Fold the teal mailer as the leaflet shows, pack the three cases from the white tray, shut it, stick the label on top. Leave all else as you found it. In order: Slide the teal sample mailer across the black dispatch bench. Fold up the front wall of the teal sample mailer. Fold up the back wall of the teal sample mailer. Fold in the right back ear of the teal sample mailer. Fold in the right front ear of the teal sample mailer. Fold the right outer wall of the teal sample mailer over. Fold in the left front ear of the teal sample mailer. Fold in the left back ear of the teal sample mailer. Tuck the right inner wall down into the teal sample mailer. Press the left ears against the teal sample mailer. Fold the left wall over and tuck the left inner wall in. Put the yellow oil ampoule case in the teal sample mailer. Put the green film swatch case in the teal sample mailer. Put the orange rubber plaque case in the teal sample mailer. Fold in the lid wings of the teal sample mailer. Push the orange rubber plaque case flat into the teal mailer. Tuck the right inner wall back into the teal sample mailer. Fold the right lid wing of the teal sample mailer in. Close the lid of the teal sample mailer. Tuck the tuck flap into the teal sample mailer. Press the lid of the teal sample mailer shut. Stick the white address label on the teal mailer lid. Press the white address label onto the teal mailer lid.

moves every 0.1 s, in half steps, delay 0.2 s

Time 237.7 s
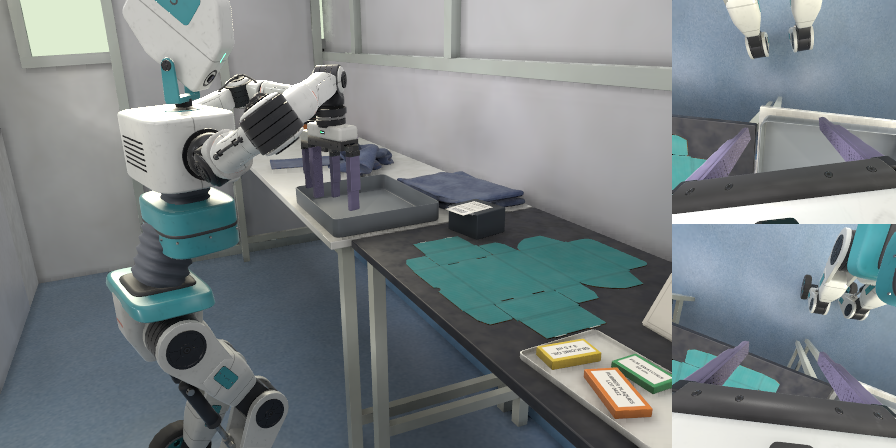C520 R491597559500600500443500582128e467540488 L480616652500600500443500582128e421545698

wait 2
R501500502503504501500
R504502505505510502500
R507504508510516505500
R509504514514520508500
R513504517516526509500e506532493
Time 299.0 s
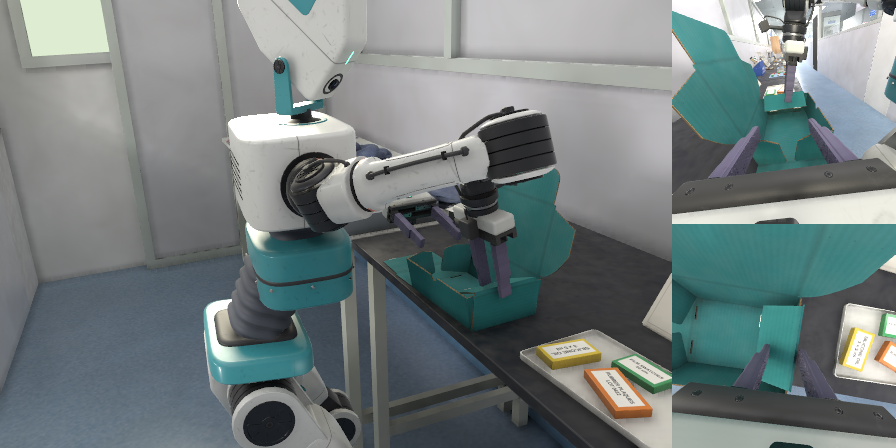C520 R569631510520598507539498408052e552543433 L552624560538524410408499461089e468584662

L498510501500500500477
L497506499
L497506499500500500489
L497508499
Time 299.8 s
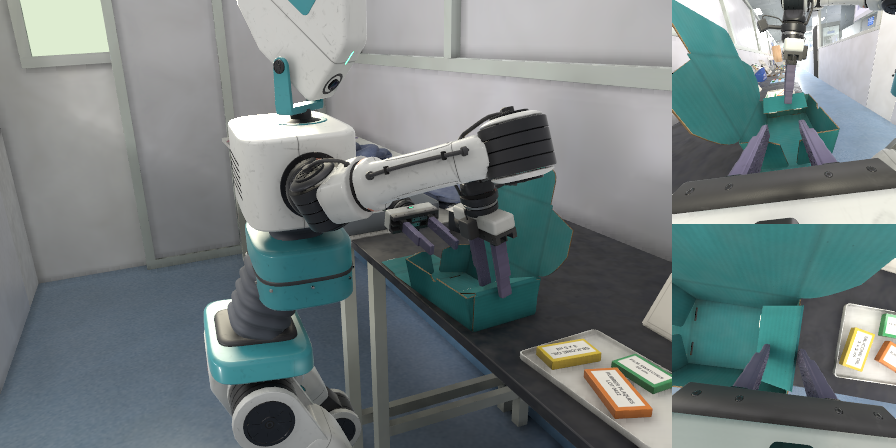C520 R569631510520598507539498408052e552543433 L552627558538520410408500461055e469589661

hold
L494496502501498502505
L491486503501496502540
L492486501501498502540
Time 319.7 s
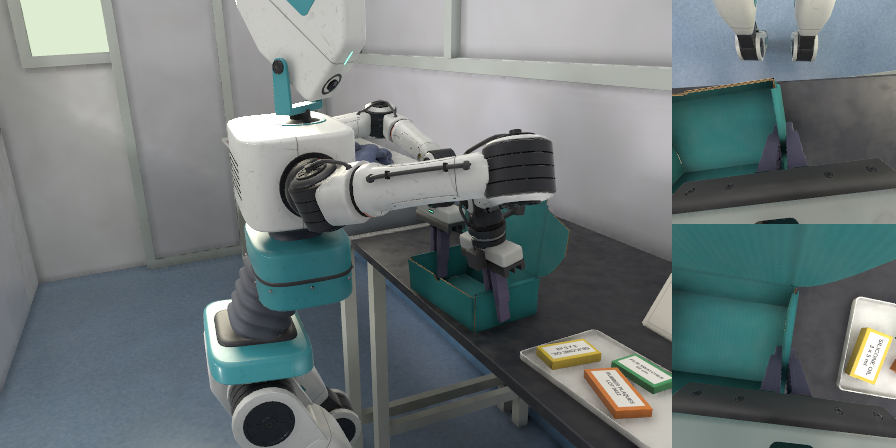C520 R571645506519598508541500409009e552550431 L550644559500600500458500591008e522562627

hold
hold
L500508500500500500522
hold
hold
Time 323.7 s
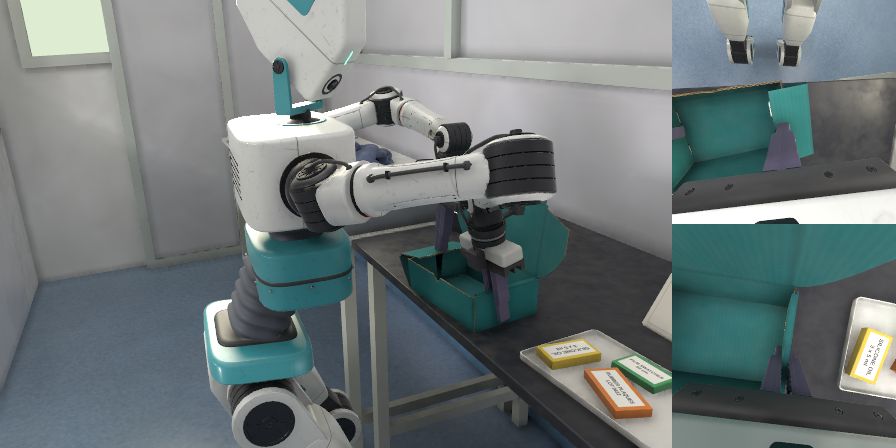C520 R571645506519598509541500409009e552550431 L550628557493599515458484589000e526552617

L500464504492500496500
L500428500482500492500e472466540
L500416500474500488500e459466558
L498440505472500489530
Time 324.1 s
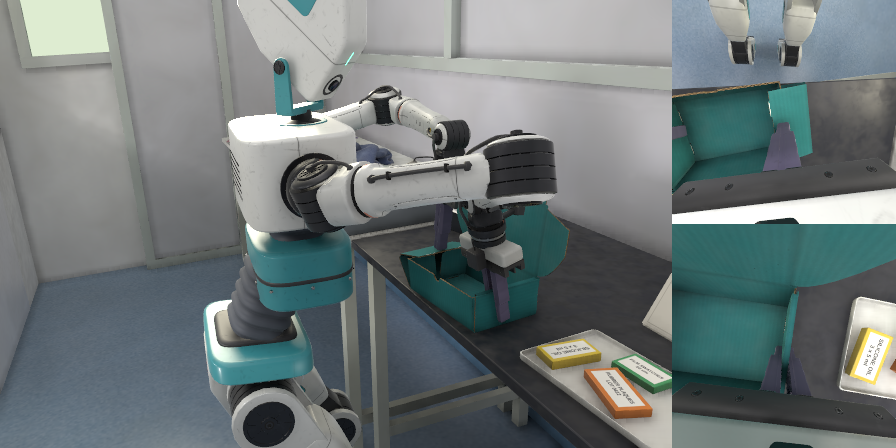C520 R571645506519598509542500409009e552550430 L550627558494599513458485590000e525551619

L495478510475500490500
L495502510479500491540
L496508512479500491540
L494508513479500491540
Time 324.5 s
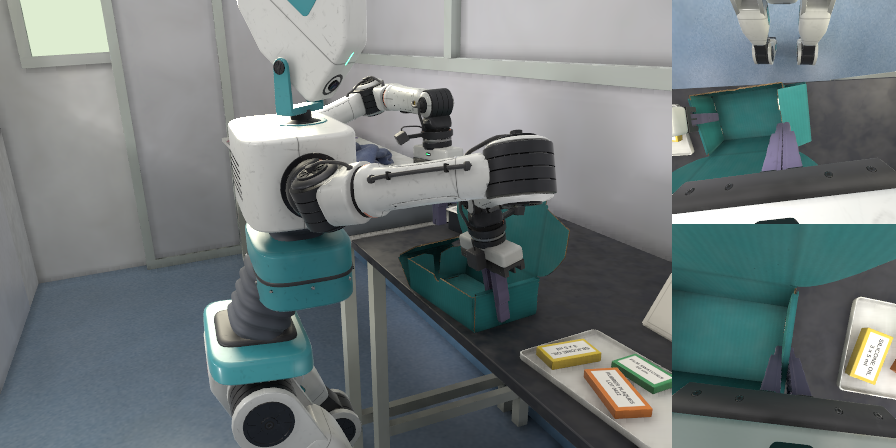C520 R571645506519598509542500409009e552550430 L549612559504600492458509590010e516548633

L494508513479500491539
L494506513480500492540
L495506515480500492530
L495506510485500493500
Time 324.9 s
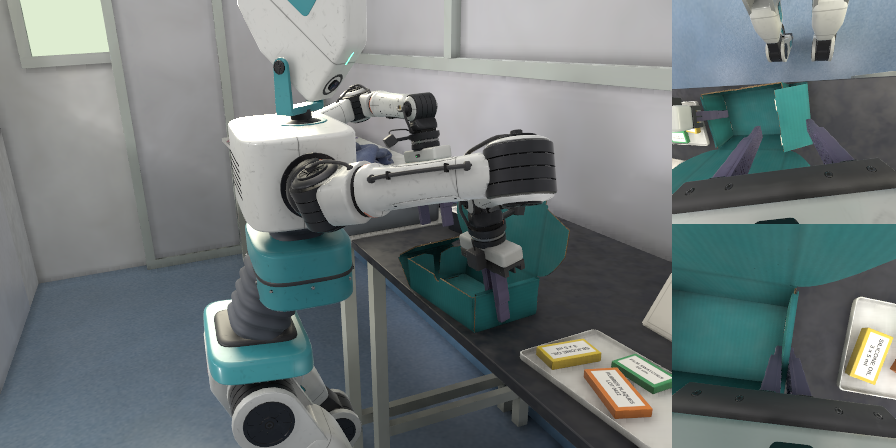C520 R571645506519598509542500409009e552550430 L548614562511597477459526588089e507554644

L497502503492500496500
L500500500
hold
hold
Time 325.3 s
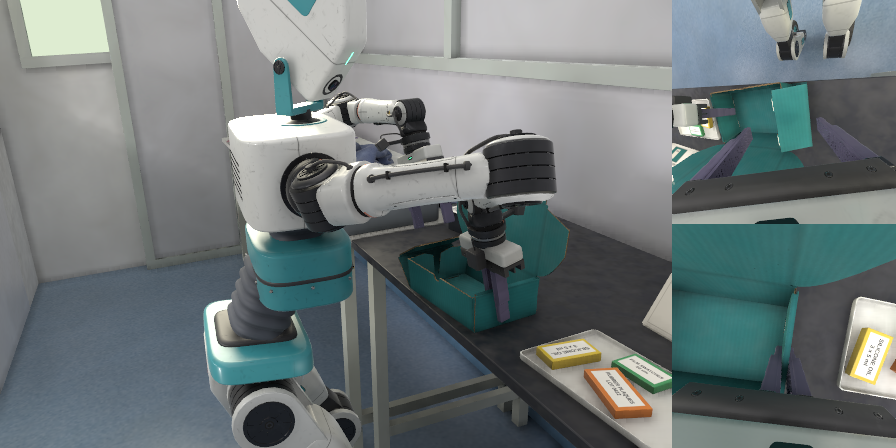C520 R571645506519598509542500409009e552550430 L547615564516593466461537584119e499559651

hold
L501530497495500498500
L503558497490500495500
L504568494487500494500
L508560486487500494500
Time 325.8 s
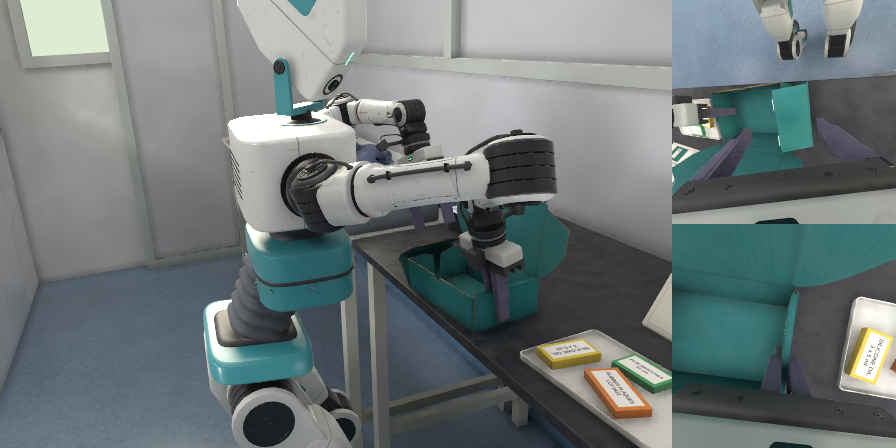C520 R571645506519598509542500409009e552550431 L547617563517592465461539584119e498560652

L514530467e518514491
L521500454497500499495e543492471
R500504500 L526488448502500499500
L522492456505500502500
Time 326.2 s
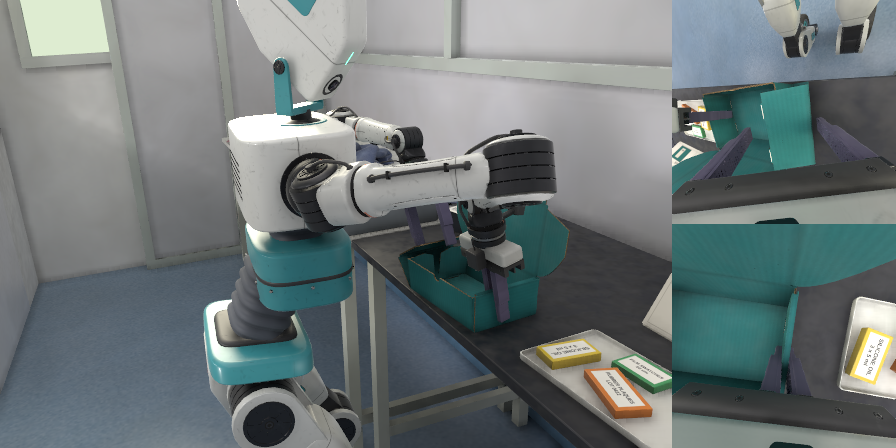C520 R571645506519598509541500409009e552550430 L548629561519589458462546580119e498568653

L508504482510500505495
L495516510517500506500
L493516515523500511495
L498512507529500515500
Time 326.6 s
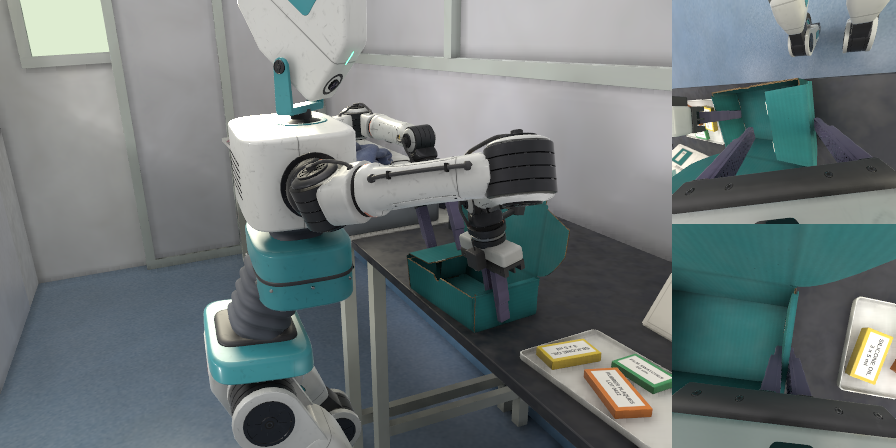C520 R571645506519598509541500409009e552550431 L553627552517591462462542582110e508565645

L501510502533500515495
L499510503533500515500
L498514507530500512495
L497522510525500510500
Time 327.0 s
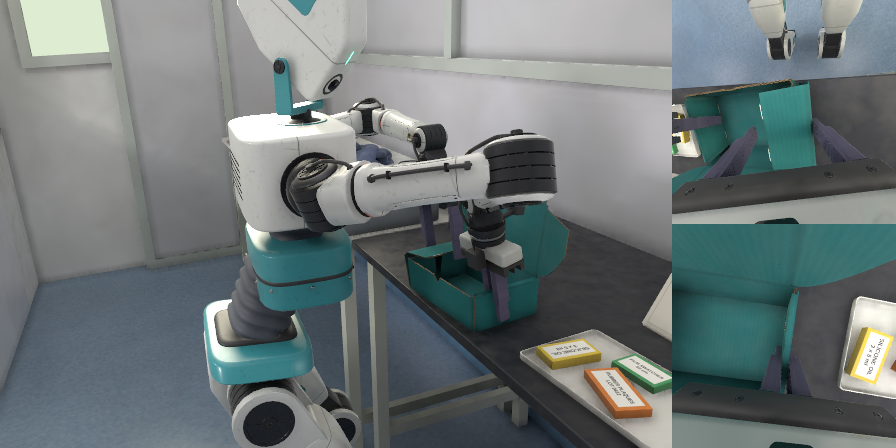C520 R571645506519598509541500409009e552550431 L552630554508598482459520589100e517561635

L495538510515500507495
L495550508
L496554508500500500495
L498548505
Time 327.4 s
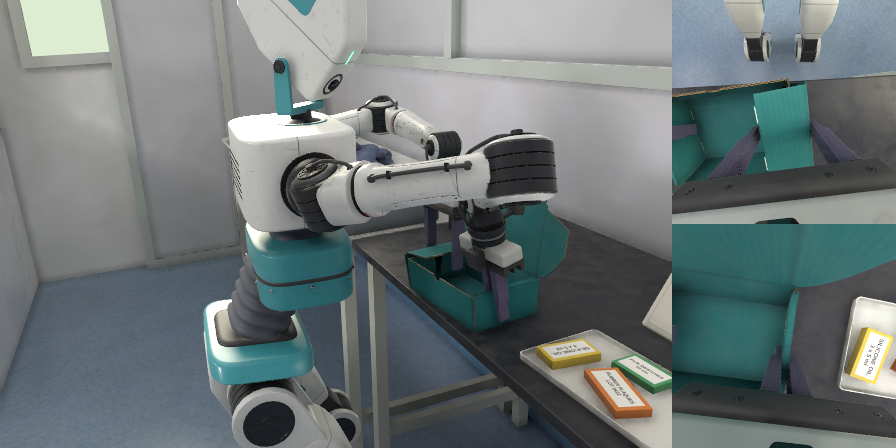C520 R571645506519598509541500409009e552550431 L551636555500600500458500591090e524559625

L499528503499500498495
hold
L501500502500500500495
L498496505
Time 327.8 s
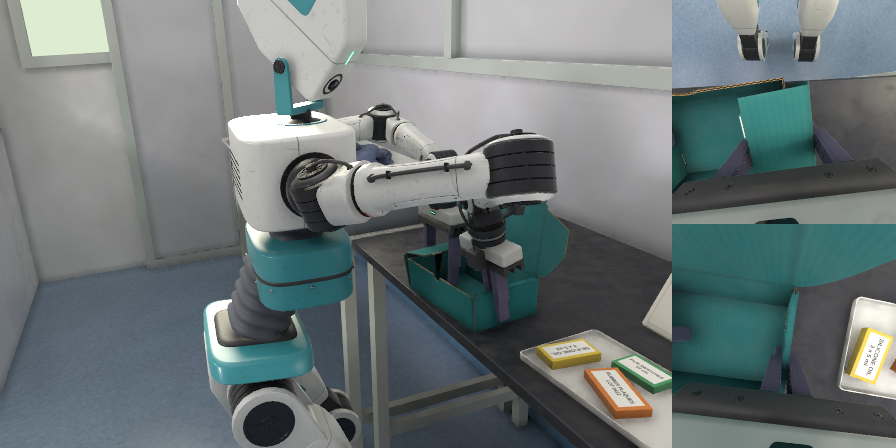C520 R571645506519598509542500409009e552550431 L550645557500600500458499591080e524564625

L496494508500500500495
L497492510
L496492508
L498492505500500500495
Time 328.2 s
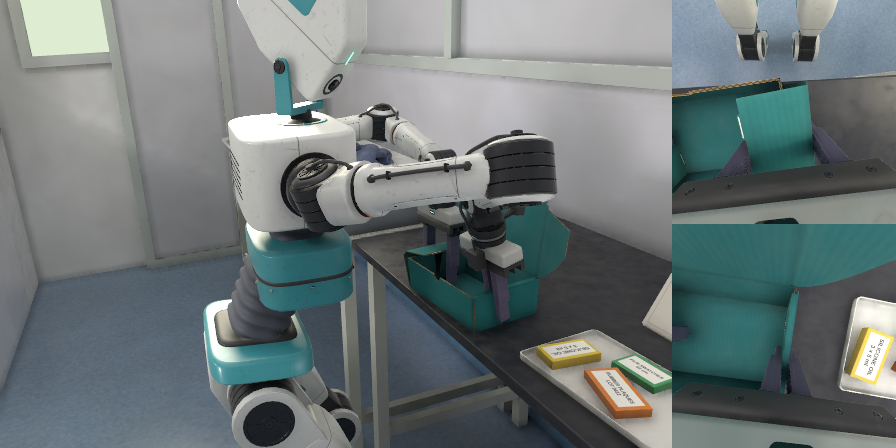C520 R571645506519598509541501409009e552550430 L550645558500600500458499591075e523564627

L499492503
L501494502500500500505
hold
L500498500
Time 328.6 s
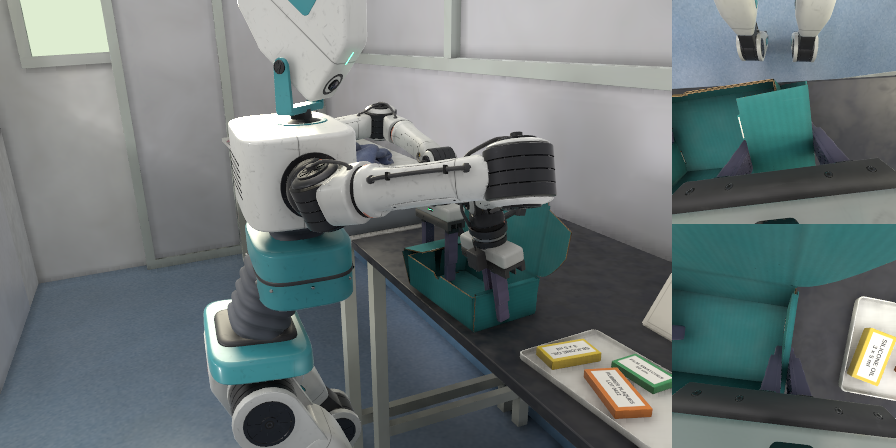C520 R571645506518598511542503409009e552551429 L549643559500600500458500591074e522563628

hold
L500500500
L500506500
L500514500
L500520500
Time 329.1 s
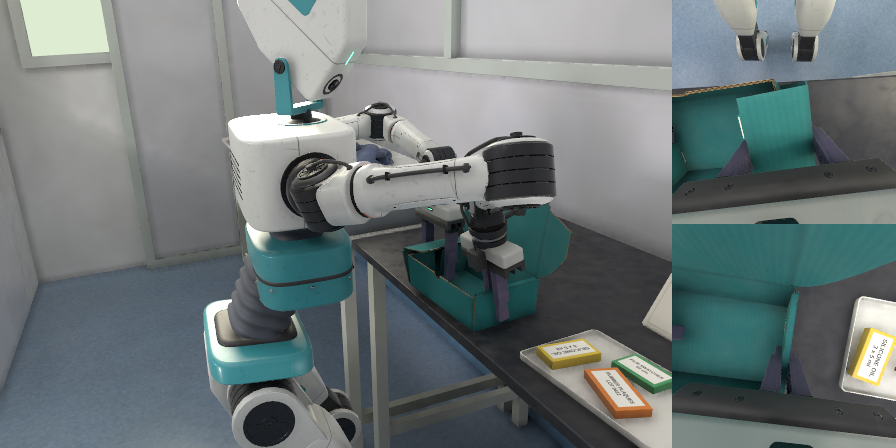C520 R571645506518598511541503409009e552551429 L549643559500600500458500591074e522563628

L500520500
L500520500
L501526497e503508497
Le502504495
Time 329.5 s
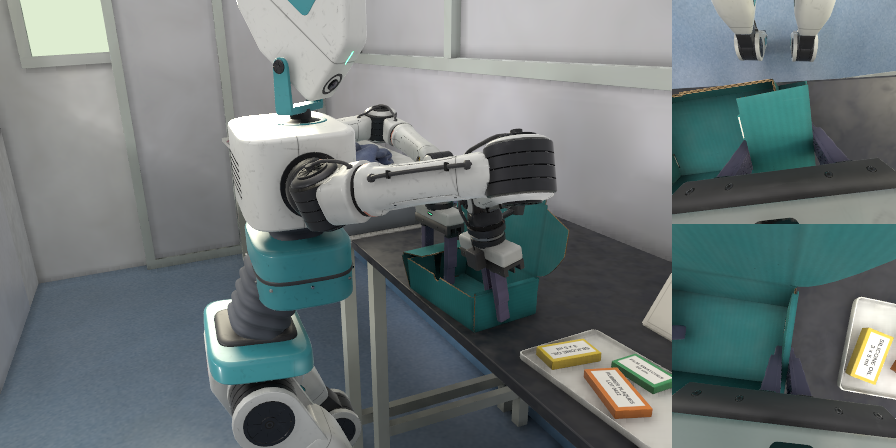C520 R571645506519598509541500409009e552550431 L549646560500600501458499591074e522565628

L504522492
hold
L503516490
L503504490
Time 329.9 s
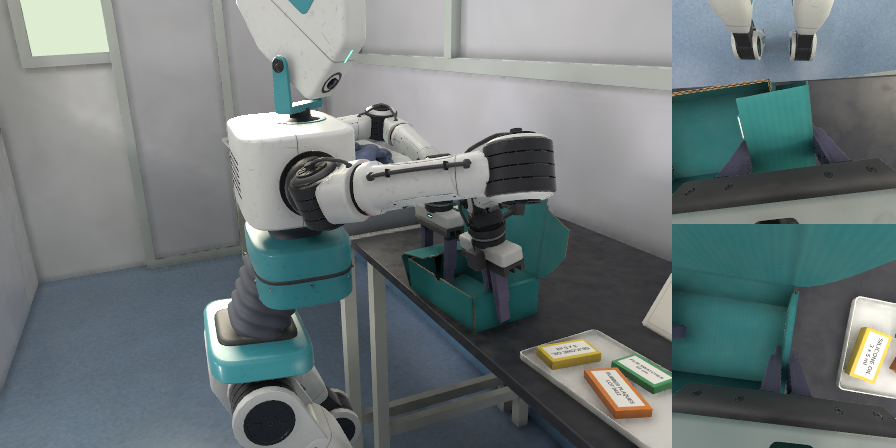C520 R571645505519598508541500409009e552550431 L549647560500600502458498591075e523564627

L504494492
L500494496
hold
hold
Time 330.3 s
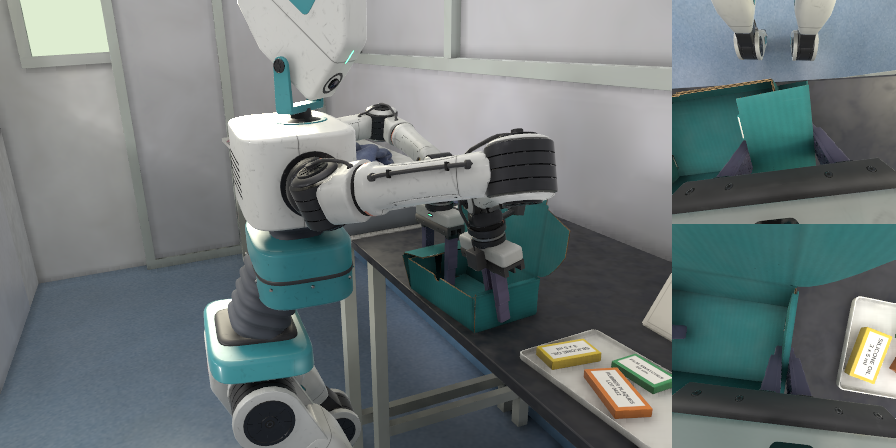C520 R571645505519598508541500409009e552550431 L549646559500600500458500591075e522564627

hold
L508498486501500502533
L512494474498500501534
L508474482487500494500
L502454495477500489535
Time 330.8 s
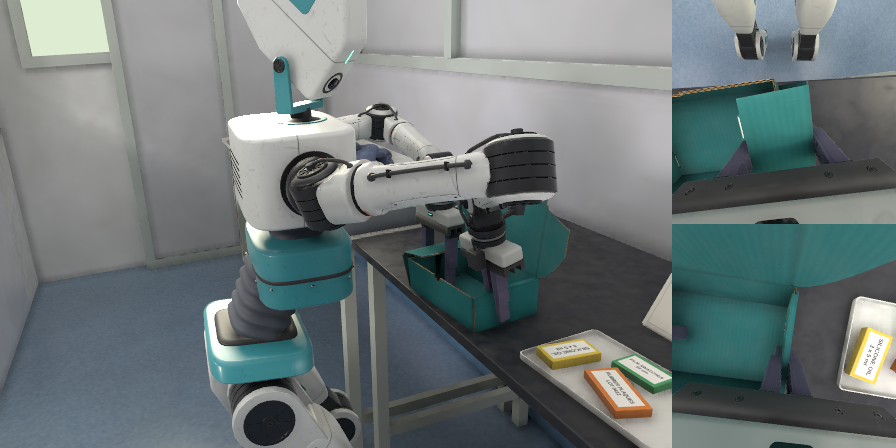C520 R571645506519598509541500409009e552550431 L549646559500600500458500591075e523564626

L499442503472500487500
L500444500470500488500
L504452492470500488500
L508460482470500488500
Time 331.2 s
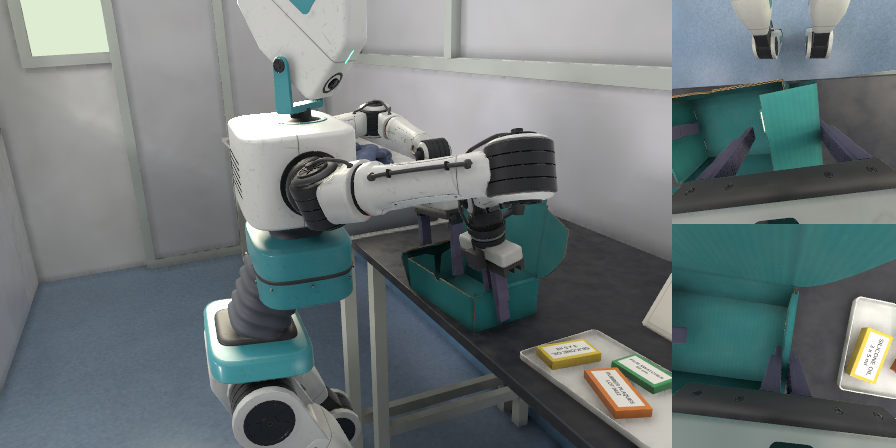C520 R571645506519598509541500409009e552550431 L551637556507599486459516590110e518562634

L513468472470500488500
L516476469474500488500
L509486479485500493497
hold
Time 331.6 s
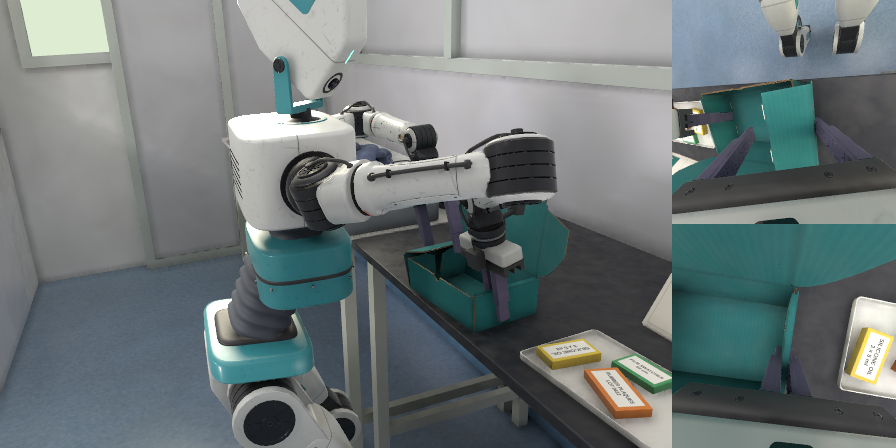C520 R571645506519598509541500409009e552550431 L552628552517592464462540583110e508564644

hold
hold
hold
L502500499498500501460
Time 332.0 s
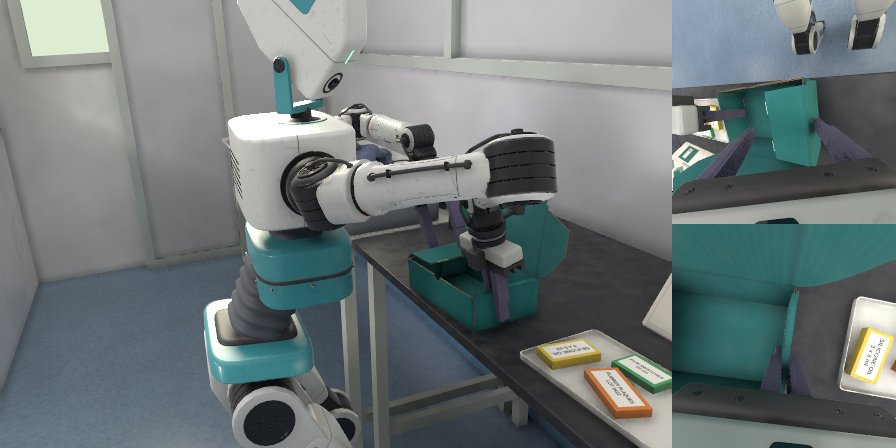C520 R571645506519598509541500409009e552550430 L553626550520589458463546581110e507566646

L502500499498500501460
L504496492497500499479
hold
L504496488497500499497
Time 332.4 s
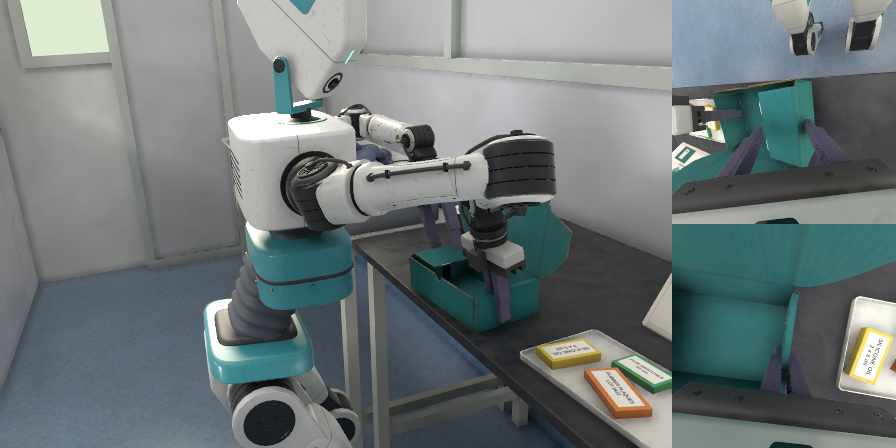C520 R571645505519598510541501409009e551551429 L553627551519589459462545581076e506566646

L500504496505500502500
L496512506515500507497
L493516511521500509500
L495514510521500509500
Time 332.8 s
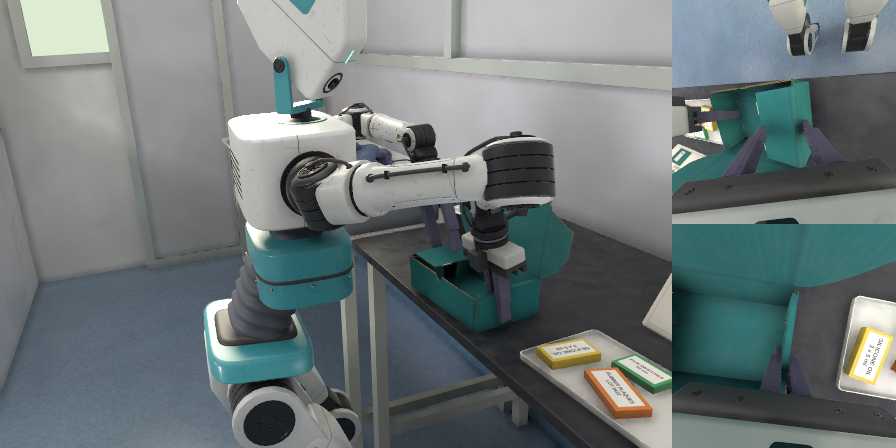C520 R571645505518598510541502409009e551551429 L553627552517591462462541583066e508565645

L496510508523500511500
L499506503523498511500
L500504500515498507500
hold
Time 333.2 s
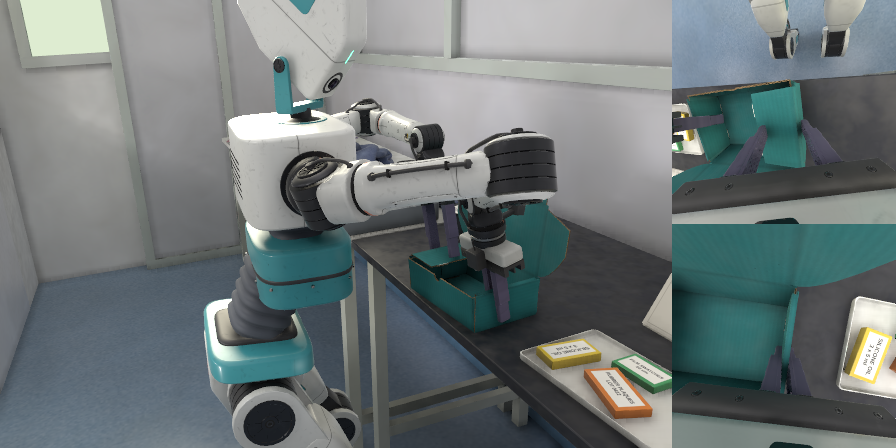C520 R571645506519598508541500409009e552550431 L552630554510597478460524588063e515561638

L500500500
hold
L500500500500500500497
L501506502510500505500
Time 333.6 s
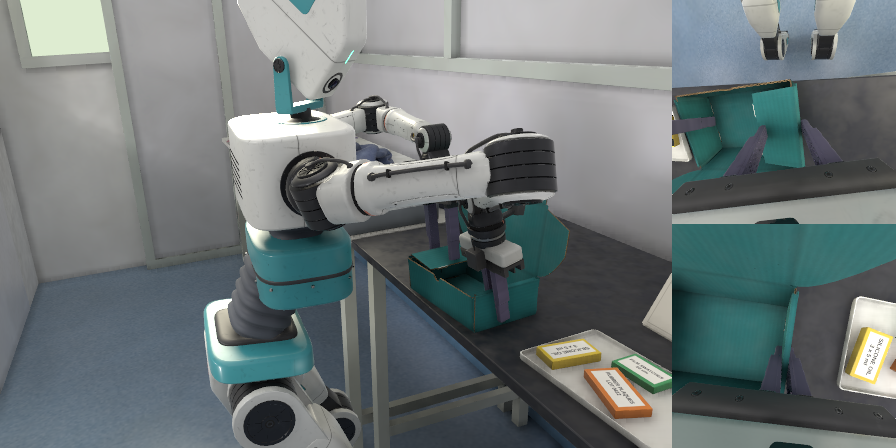C520 R571645506519598509541500409009e552550431 L552630554507599485458517589063e518560633

L500512504521500509500
L498524505521500511488e527488456
L496536508515500507484
L495542510510500503500
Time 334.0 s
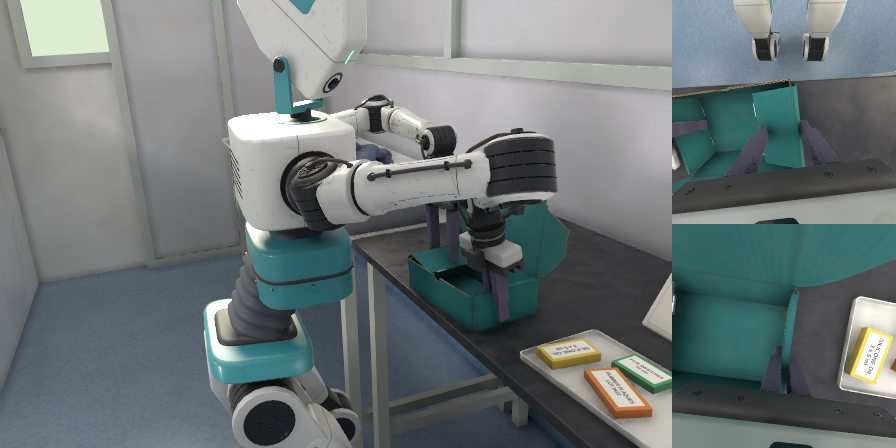C520 R571645506519598509541500409009e552550431 L551632554504600492458508590061e521559629

L496544508503500501493
L498544505
L500538504
L499524503
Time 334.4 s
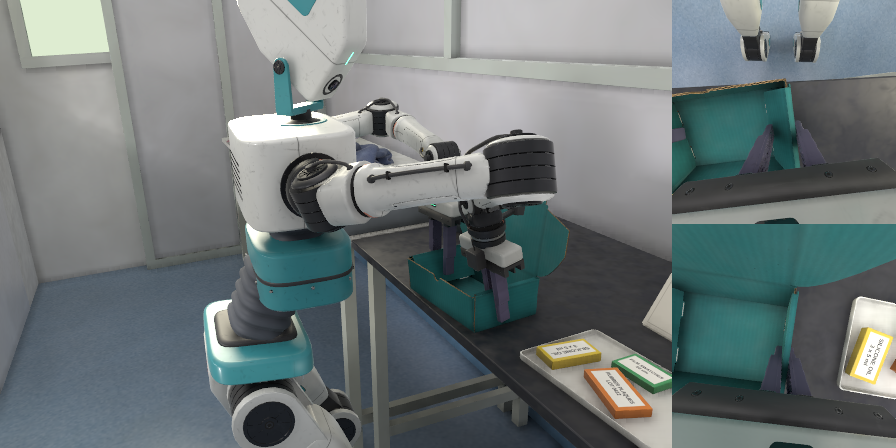C520 R571645506519598509541500409009e552550431 L551640556500600500458500591038e524560625

L499508503500500500491
L500498504
L498492505500500500490
L496490508
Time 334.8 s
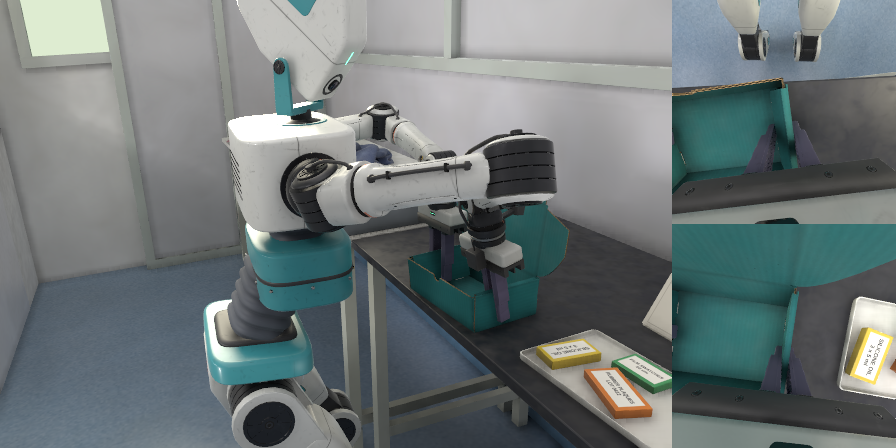C520 R571645506519598509541500409009e552550431 L550645557500600500458500591029e523563626

L498488505
L500492504
L500498504
hold
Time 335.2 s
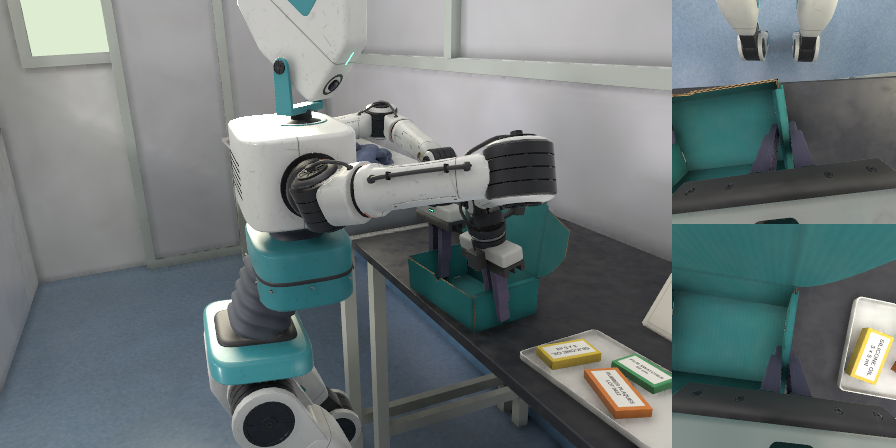C520 R571645506519598509542500409009e552550430 L550643558500600500458500591019e523562627

L501500502502500499480
hold
hold
hold
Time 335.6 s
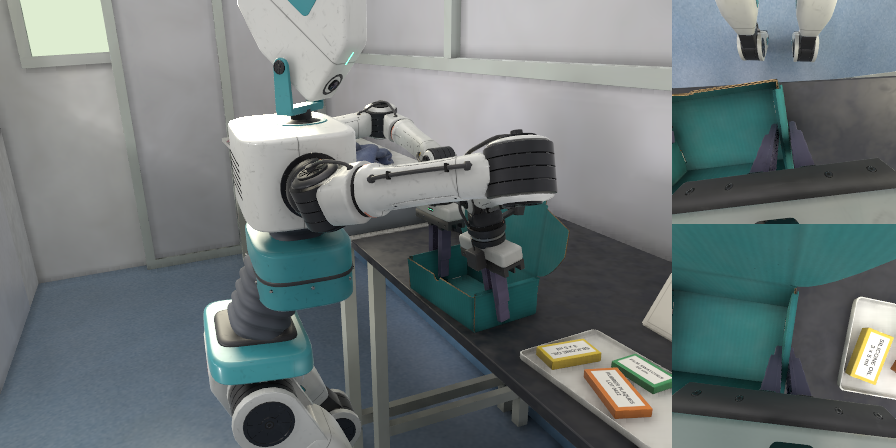C520 R571645506519598509541500409009e552550431 L550643559500600500458500591019e522562627

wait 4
L501508497498500501505
L501516497
L499524498
L500532500
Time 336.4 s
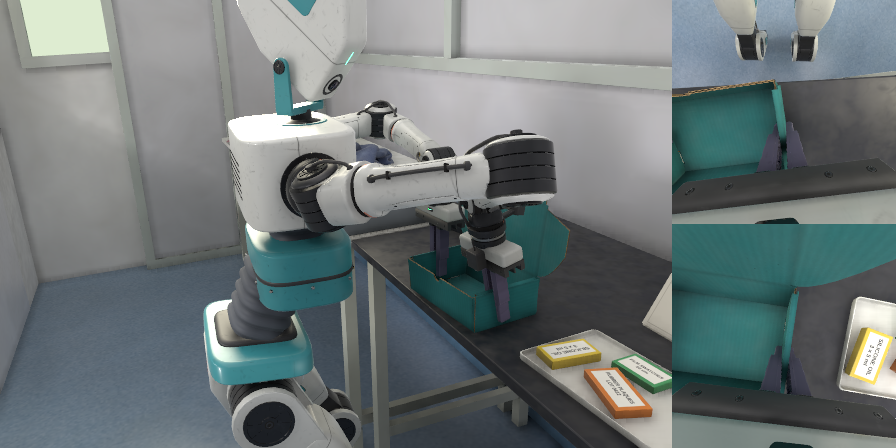C520 R571645506519598509541500409009e552550430 L549643559500600501458500591008e522562628

L500540500
L500544500
L498540501
hold
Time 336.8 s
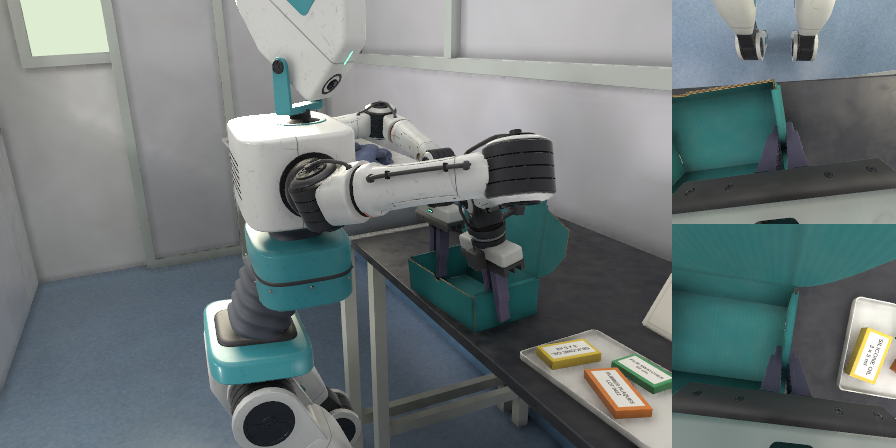C520 R571645506519598509541500409009e552550431 L549644559500600500459500591009e522563628

hold
hold
L498516501
L498506501
L497504499
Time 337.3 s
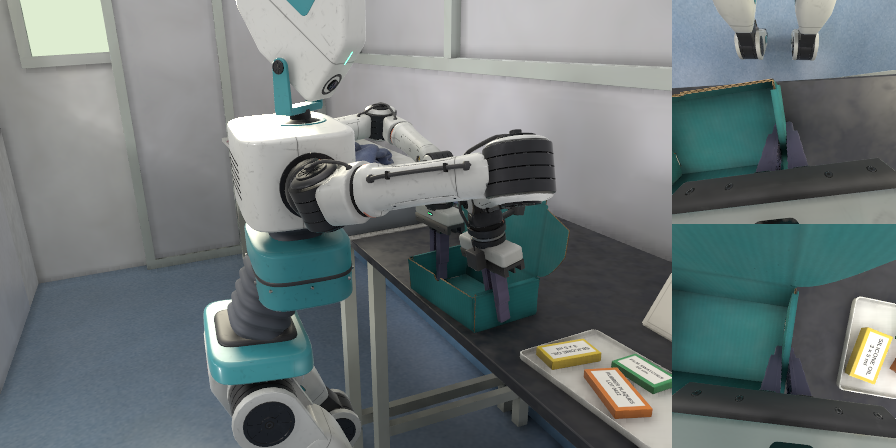C520 R571645506519598509541500409009e552550431 L550646559501600500458500591009e522564628

hold
hold
L497502499499500503517
hold
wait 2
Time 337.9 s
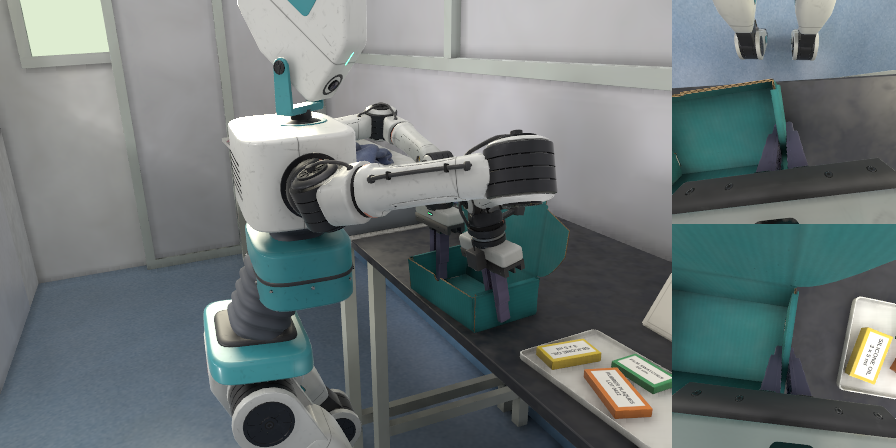C520 R571645506519598509541500409009e552550430 L550646559501600500458500591009e522563628

hold
hold
hold
hold
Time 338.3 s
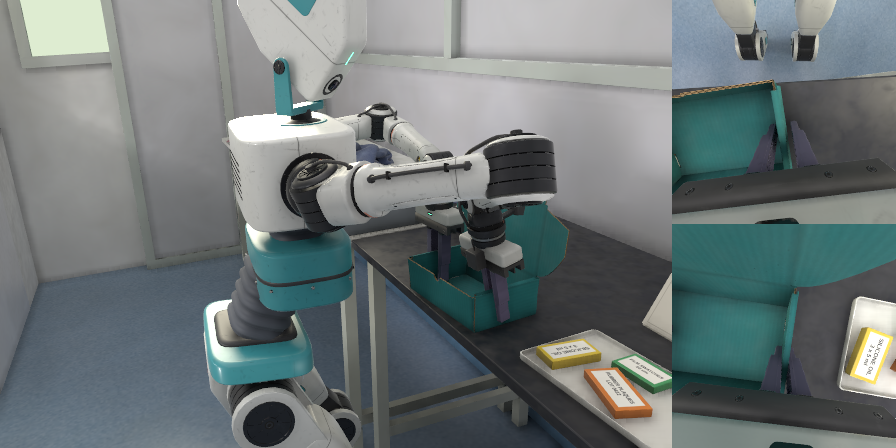C520 R571645506519598509541500409009e552550430 L549646559500600500458500591026e522564628

L501462502508498504500
L501424502515498507503
L501408497517500506500
L499416498515502507500
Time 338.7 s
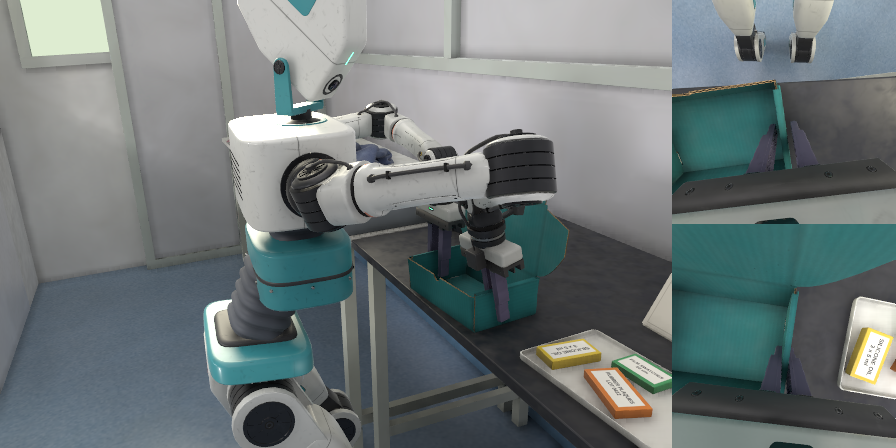C520 R571645506519598509541500409009e552550430 L549640559498600504458496590026e523562627

L500448500510500505500
hold
L501500502501500502500
L501502502500500500471
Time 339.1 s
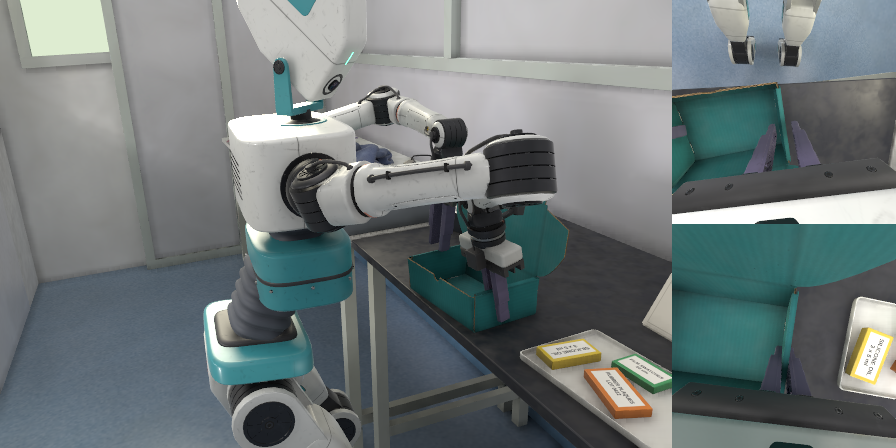C520 R571645506519598509542500409009e552550431 L549626559495599513458486590029e525552620

L500500500500500500500
hold
L502500499
L502502499
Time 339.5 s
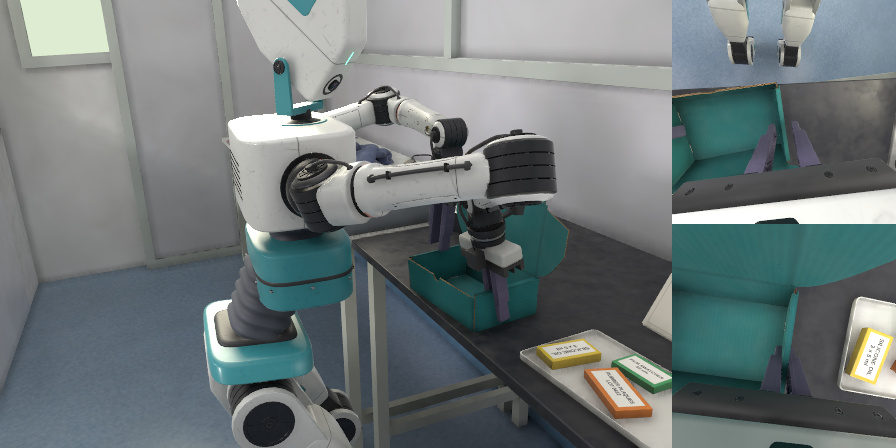C520 R571645506519598509542500409009e552550431 L549626559494599513458486590029e525552620

hold
hold
L502510499
L501520497503500501500
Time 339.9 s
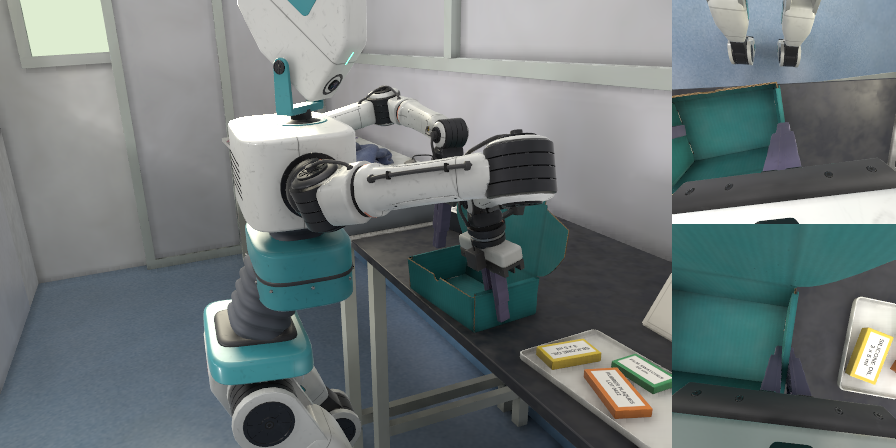C520 R571645506519598509541500409009e552550431 L549626559494599513458486590000e525552620

L501524497505500502500
L501522497505500502500
L501522497e505502490
hold
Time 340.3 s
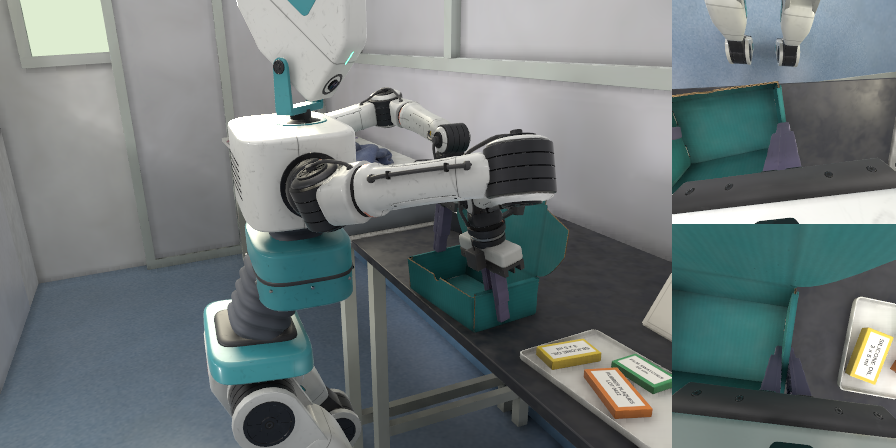C520 R571645506519598509541500409009e552550431 L549628559493599515458483589000e526553618

hold
hold
R500504500500500500522
hold
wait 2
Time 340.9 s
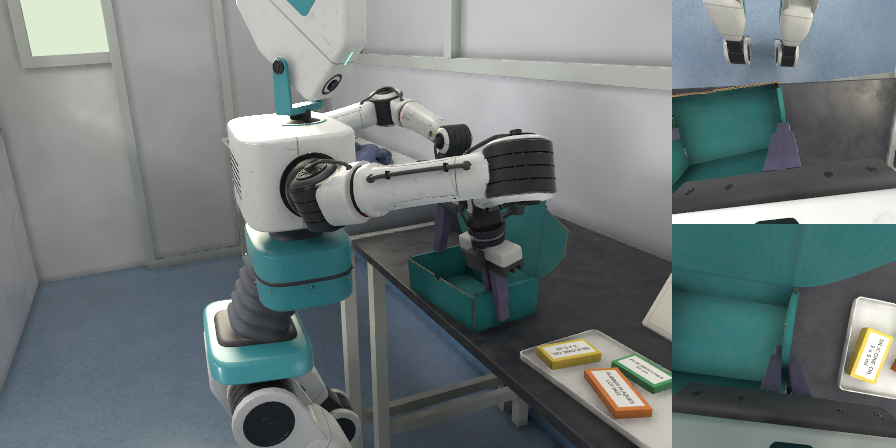C520 R571645506519598509541500409009e552550431 L550628559493598516458482589000e526552617

R503502501500500500500
hold
hold
hold
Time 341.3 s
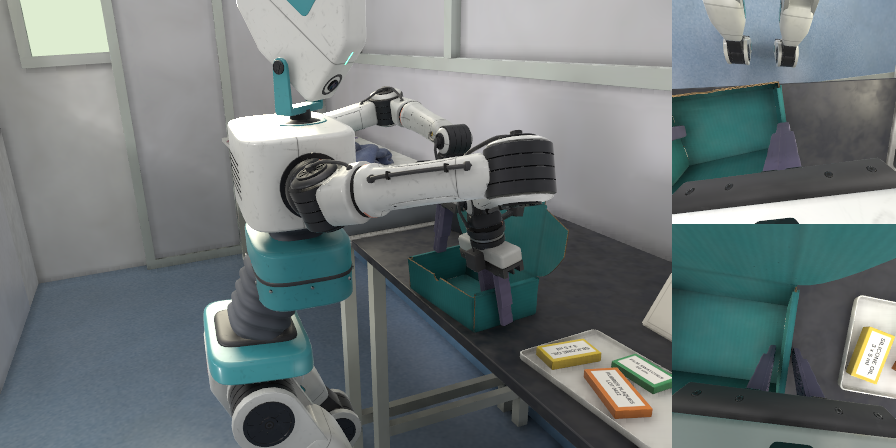C520 R570645506519598509541500409031e552551431 L550628559492598517458482589000e526552617

hold
R502500499
hold
R503500501
